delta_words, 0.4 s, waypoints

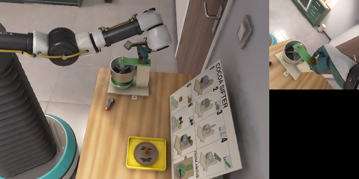R 61 741 733, 0 100 0, -27 0 96, 11, tips 14 28 124, 18 64 125, 6 44 70, -9 40 62, -21 39 56. Base. Camera 924, 3 79 61, 100 -4 0

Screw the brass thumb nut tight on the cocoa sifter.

R left 1 near 2 cw 23 close 11t505526490i502470486m500500496r500500496l500500497 B500500500
